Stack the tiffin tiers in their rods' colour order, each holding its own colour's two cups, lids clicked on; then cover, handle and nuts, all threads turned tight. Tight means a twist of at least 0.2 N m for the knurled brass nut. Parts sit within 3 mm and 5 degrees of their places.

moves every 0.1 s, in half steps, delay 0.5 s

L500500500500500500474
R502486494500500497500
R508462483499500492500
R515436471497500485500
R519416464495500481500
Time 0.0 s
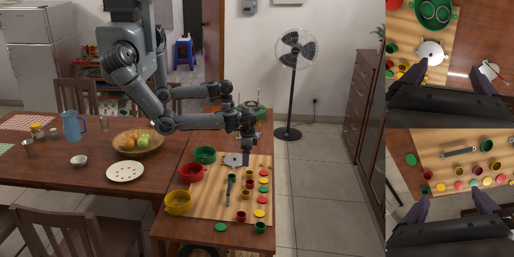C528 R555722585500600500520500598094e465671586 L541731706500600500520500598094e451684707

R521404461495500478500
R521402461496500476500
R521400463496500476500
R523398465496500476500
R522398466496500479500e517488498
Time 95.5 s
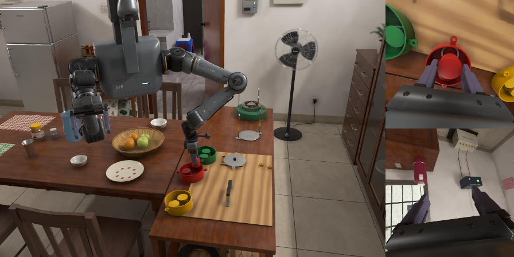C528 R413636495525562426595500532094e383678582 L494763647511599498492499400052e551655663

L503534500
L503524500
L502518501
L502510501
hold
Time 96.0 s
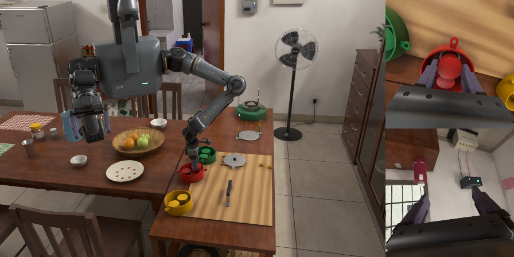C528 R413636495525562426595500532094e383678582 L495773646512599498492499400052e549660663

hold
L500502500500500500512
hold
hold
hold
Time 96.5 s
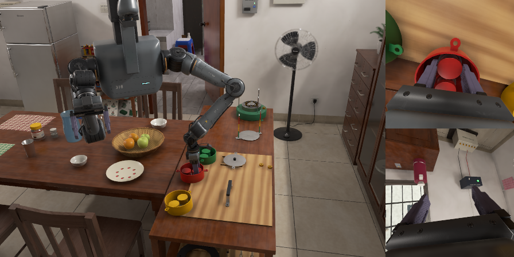C528 R413636495525562426595500532094e383678582 L496779646511599498492499400052e548662663

hold
hold
L498492499
L494468501e504486495
L496450502500500500460e510476500
L501448506500496500500e514474508
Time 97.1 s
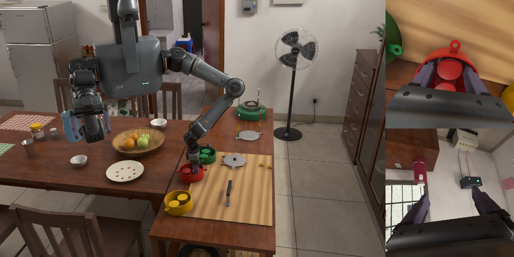C528 R413636495525562426595500532094e383678582 L496780646511599498492499400064e548663663

L504456514500490500500
L513476526499478502500
L521494535500468503500
L527502539500464503500
L527502537498462503500
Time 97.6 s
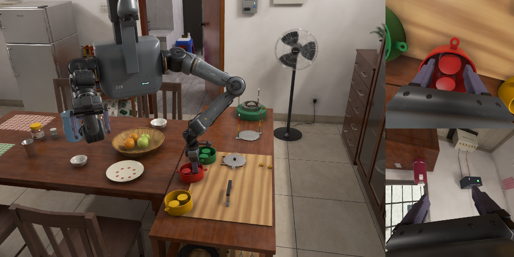C528 R413636495525562426595500532094e383678582 L495773646511599498491499400064e549660663

L526502538498462503500
L526502538498464503500
L526502538498464503500
L526502538498462503500
L527502537498462503500
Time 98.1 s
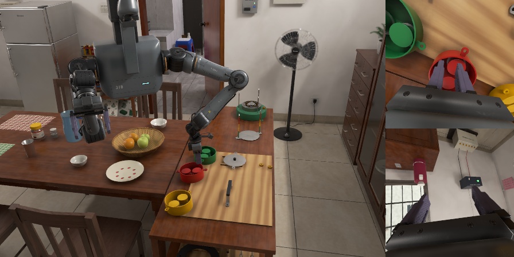C528 R413636495525562426595500532094e383678582 L500768654510599500514498401024e554654673

L526502538500464503500
L527500537500464503500
L527500537498464503500
L526502538498464503500
L526502538498462503500
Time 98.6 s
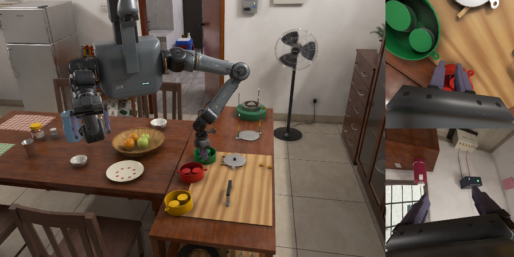C528 R413636495525562426595500532094e383678582 L507768664507600500548497412024e556648690

L526502535498462503500
L527500537498464503500
L526500538499464502500
L526502535499464502500
L522502533499466504500
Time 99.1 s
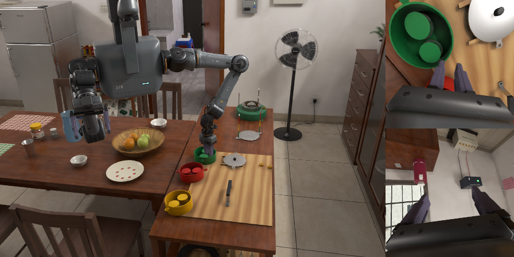C528 R413636495525562426595500532094e383678582 L514769674504600501575498434024e556642702

L519500528498474503500
L513500516500486500500
hold
L500500497500500500500
L498500499
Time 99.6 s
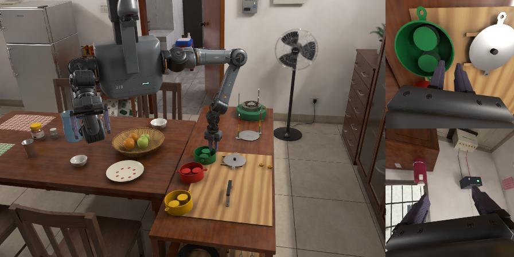C528 R413636495525562426595500532094e383678582 L521769684501600500594499465024e554635711

L499504502
L499518502
L500532500
L500542497
L500542497
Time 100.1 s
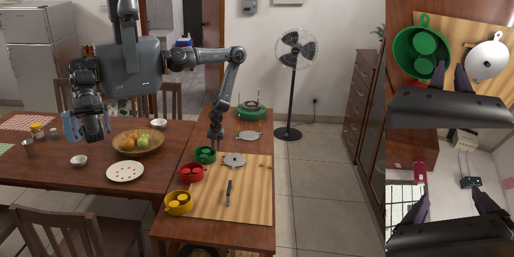C528 R413636495525562426595500532094e383678582 L524769688500600500597500477024e554633714

L498534499
L500524500500500500476
L502514501
L500508500
hold
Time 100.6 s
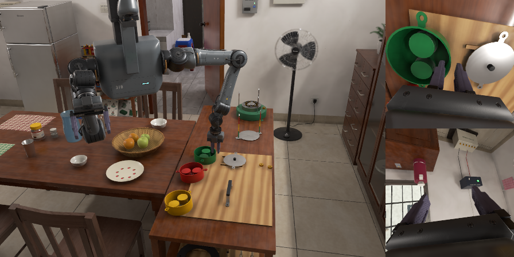C528 R413636495525562426595500532094e383678582 L524775688500600500597500477024e555638709

hold
L500500500
hold
L497504500
hold
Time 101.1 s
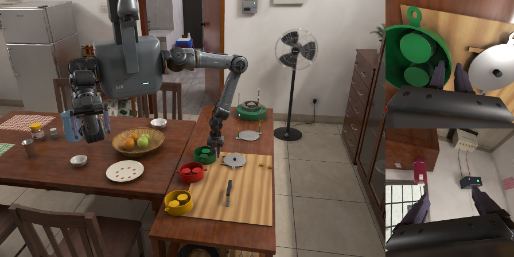C528 R413636495525562426595500532094e383678582 L524781688500600500597500477024e555643705

hold
L497478500
L499454502
L505440507
L514436511499504502500
L532440528499514502500
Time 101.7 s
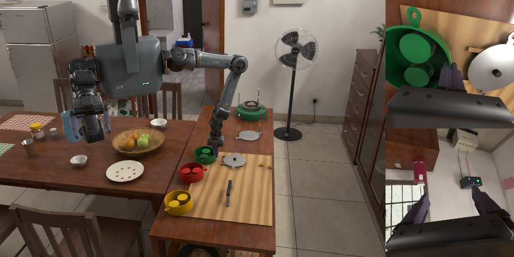C528 R413636495525562426595500532094e383678582 L524781688500600500597500477003e555643705

L550446547502522501500
L561446558502526501500
L565442559500528500500
L567440560500528500500
L565442559500528500500
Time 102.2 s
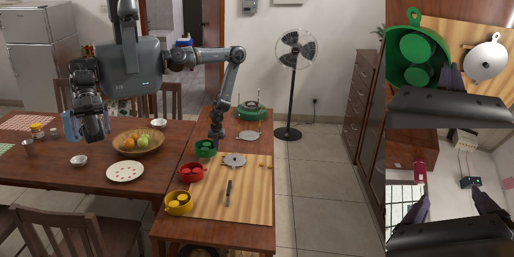C528 R413636495525562426595500532094e383678582 L526768690500600500597500474003e553632714

L565442559500528500500
L564442561500526500500
L565442559500526500500
L567442560502528501500
L567442560502528501500
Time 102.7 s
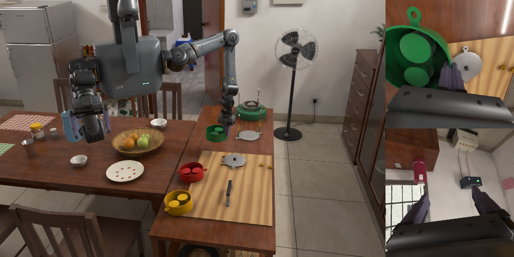C528 R413636495525562426595500532094e383678582 L543752705500600500587500450003e545613729

L565442559500528500500
L565442559500528500500
L566442562500528500500
L567440560500528500500
L565444559502526501500
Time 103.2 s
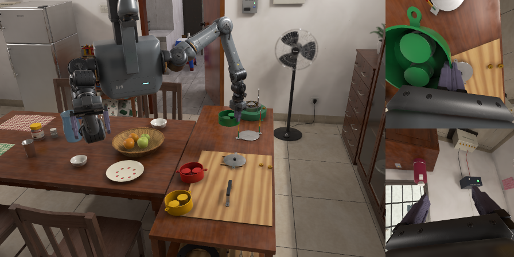C528 R413636495525562426595500532094e383678582 L561736722500600500571500429003e536597734

L562458557503524500500
L556478552501522498500
L542514541500514500500
L529544525
L513554510
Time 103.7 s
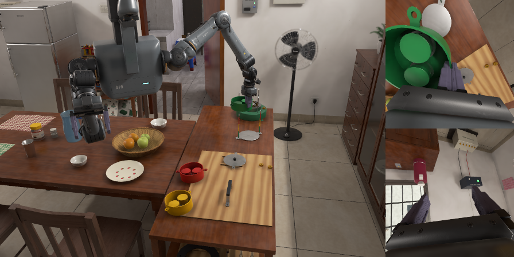C528 R413636495525562426595500532094e383678582 L579720738500600499549499413003e533589732

L505546504
L500526503
hold
hold
hold
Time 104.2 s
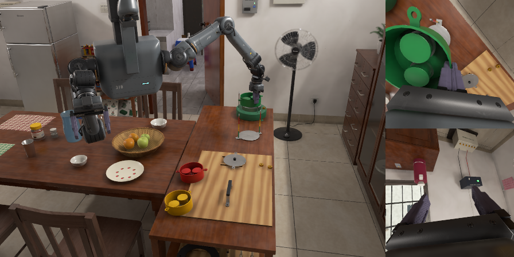C528 R413636495525562426595500532094e383678582 L591722749500600499537499407003e538596730

L500522500503500500500
L500546500504502501500
L497560498
L498560499
L500552500
L500538500
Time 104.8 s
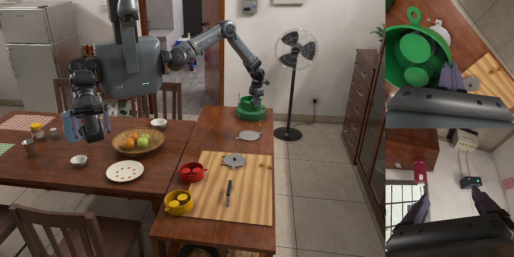C528 R413636495525562426595500532094e383678582 L591727749500600499538499407003e540601730

L500526503
L500520503
L502510501
hold
hold
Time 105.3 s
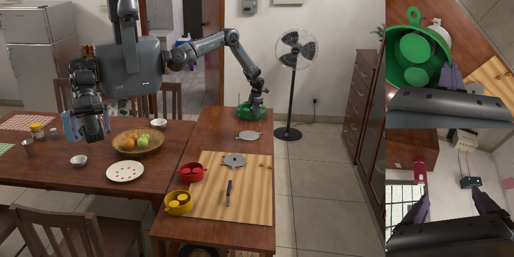C528 R413636495525562426595500532094e383678582 L591742749500600501537501407003e545612728

hold
L500500500
hold
L500506500
L500516503
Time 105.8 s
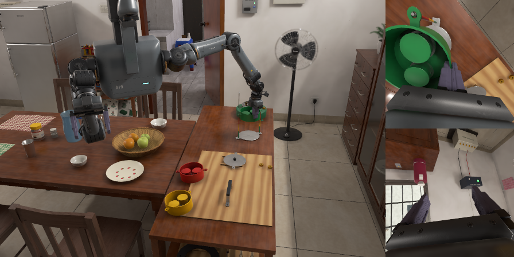C528 R413636495525562426595500532094e383678582 L591747749500600501537501407003e547616727

L500530503
L499544502
L500554500
L503556500503500500500
L504554501
L504560501
